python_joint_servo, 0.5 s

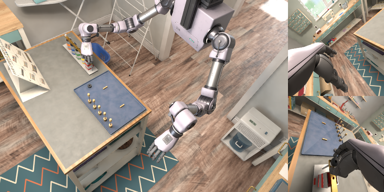R joints 26 32 76 63 -90 -66, 534 -413 130, 1 -1 -100, 45 89 -1, 34, tips 15 22 124, 23 72 125, 5 71 125, -11 40 66, -27 38 59. L joints 32 28 98 27 -92 4, 592 425 292, 0 0 -100, -100 0 0, 96, tips 15 12 123, 26 -105 124, 5 -106 125, -16 -106 122, -40 -102 103. Torso joints 784. Base. Camera 958 645 1292, -40 -42 -82, -80 59 9
right.servo_j([0.458, 0.557, 1.334, 1.108, -1.574, -1.157])
right.gripper.move(0.034)
right.move_thumb(0.015, 0.022, 0.124)
right.move_index(0.023, 0.072, 0.125)
right.move_middle(0.005, 0.071, 0.125)
right.move_ring(-0.011, 0.040, 0.066)
right.move_little(-0.027, 0.038, 0.059)
left.servo_j([0.554, 0.482, 1.705, 0.479, -1.598, 0.062])
left.gripper.move(0.096)
left.move_thumb(0.015, 0.012, 0.123)
left.move_index(0.026, -0.105, 0.124)
left.move_middle(0.005, -0.106, 0.125)
left.move_ring(-0.016, -0.106, 0.122)
left.move_little(-0.040, -0.102, 0.103)
torso.move(0.784)
base.move(0.000, 0.000, 0.000)

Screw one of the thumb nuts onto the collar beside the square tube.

right.servo_j([0.607, 0.508, 1.131, 1.082, -1.769, -1.480])
right.gripper.move(0.011)
right.move_thumb(0.015, 0.026, 0.124)
right.move_index(0.022, 0.064, 0.125)
right.move_middle(0.005, 0.067, 0.126)
right.move_ring(-0.012, 0.041, 0.065)
left.servo_j([0.554, 0.483, 1.705, 0.481, -1.598, 0.062])
